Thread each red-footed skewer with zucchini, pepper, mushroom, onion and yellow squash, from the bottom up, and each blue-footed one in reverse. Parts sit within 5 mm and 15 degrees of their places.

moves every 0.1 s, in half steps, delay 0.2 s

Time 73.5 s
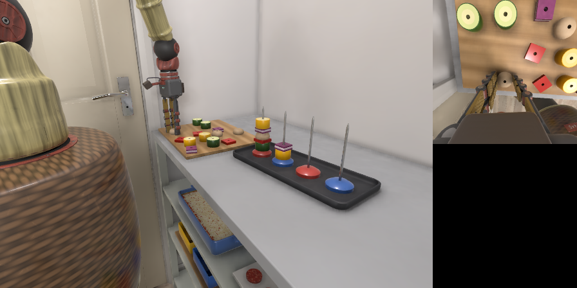C520 R459563471500600500554500416039e438409412

R526416477
R549414454
R570424438
R580438431
R585452427
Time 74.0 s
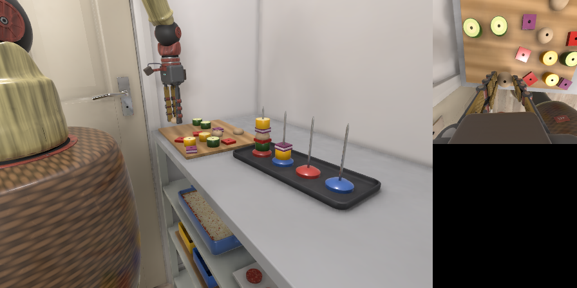C520 R466547466500600500554500416038e439398399

R587456426
R586458423
R586458423
R588458424
R589458423
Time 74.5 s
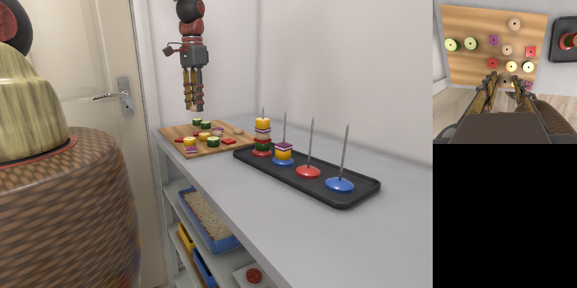C520 R487535448499600501554501416038e444392385

R590462421
R590466421
R590472421
R593478421
R593488418
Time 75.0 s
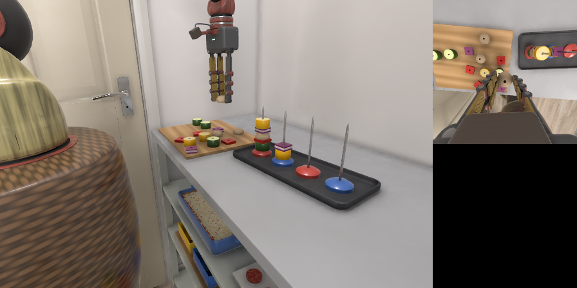C520 R509526429499600501554501416038e449389375

R593494418
R592500420
R589504423
R576510433
R558512449
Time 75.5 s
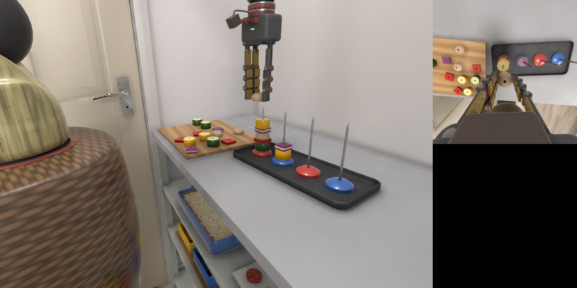C520 R532524409499600501554502416038e460392369

R531508471498500496500
hold
R498496499
hold
hold
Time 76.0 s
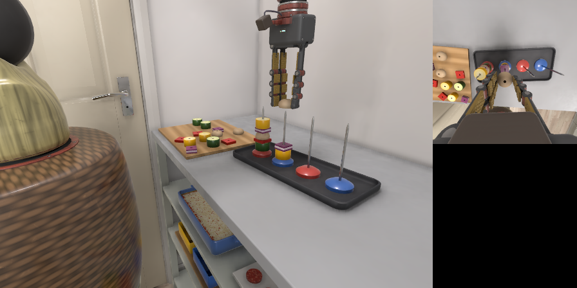C520 R542527400500600501554501416038e464394367

hold
hold
hold
R494496501
hold
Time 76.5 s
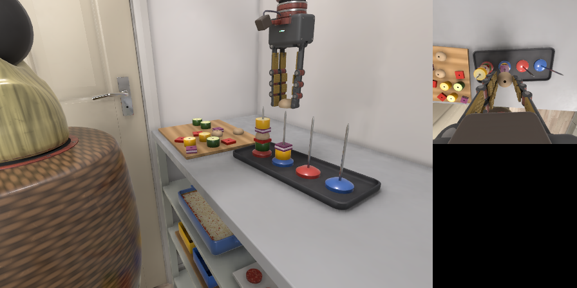C520 R542527400500600500554500416038e464394367

hold
hold
R498506499
R498516499
R498522499
R498522499
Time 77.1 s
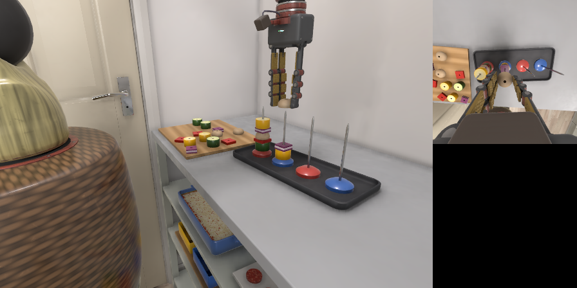C520 R542528401500600500554500416038e465395368

R498534499
R496550499
R497570500
R497580500500500500513
R497572500
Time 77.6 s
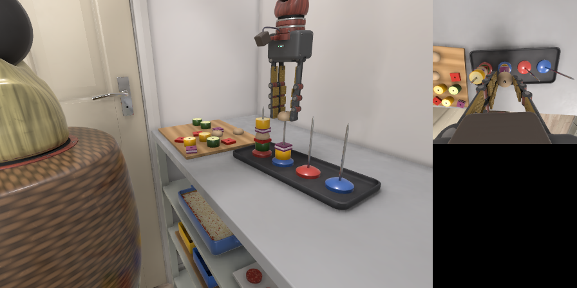C520 R542538401500600500554500416038e471399370

R498550499
R498522499
hold
hold
hold
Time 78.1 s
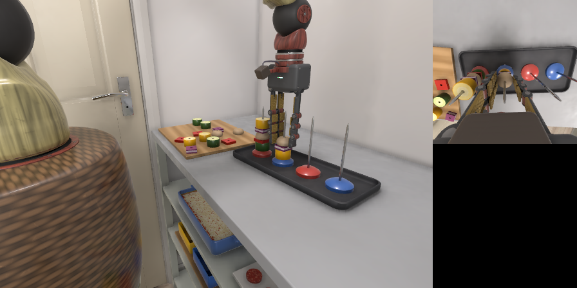C520 R542552401499600500554500416042e476405372

hold
hold
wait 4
R496496499
hold
hold
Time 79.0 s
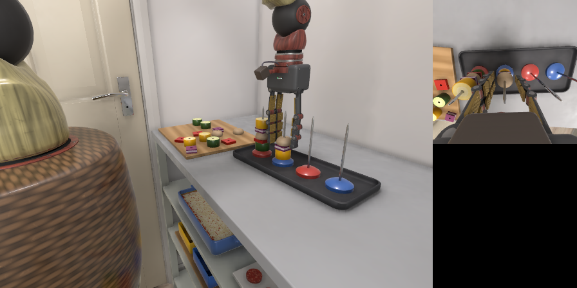C520 R542552401500600500554500416052e476405372

hold
R497468500
R497438500
R497402500
R492390501500502500494
R479390519500506500500
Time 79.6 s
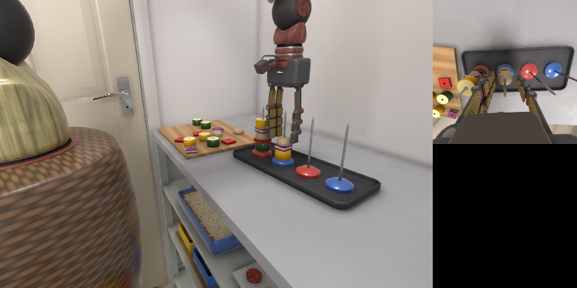C520 R542544401500600500554500416052e471400370

R461408540500510500500
R439438564499512502500
R425466579500512503500
R417490585500512503500
R416500587502514501500
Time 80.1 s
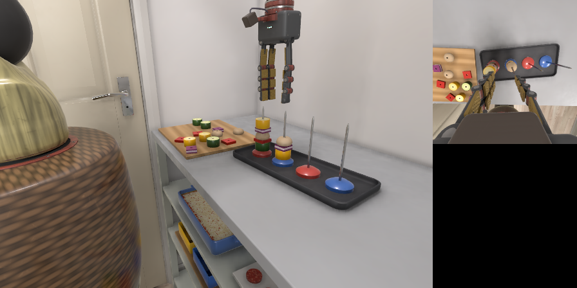C520 R533522410500600500548499412046e457391370

R416514584502514501500
R418526581502514501500
R420538579502514501500
R424546577502514501500
R425550576502514501500
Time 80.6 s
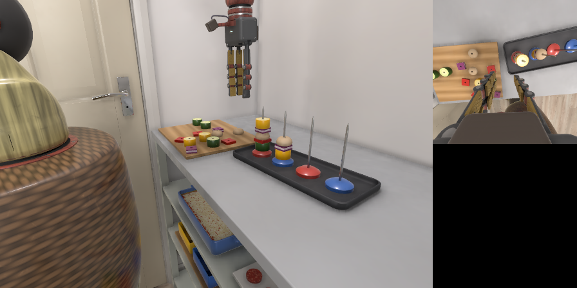C520 R513526431500600499537499407046e450391379

R426554574503514502500
R426556574504514501500
R427558573503514500500
R429560571502514501500
R435564566502512501500
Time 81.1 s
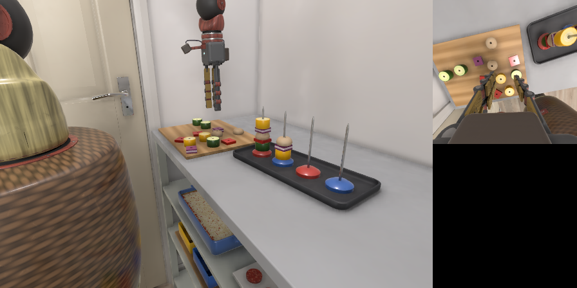C520 R494539451501600499525499403046e448397392

R451560553503508502500
R466552534
R483530515
hold
hold
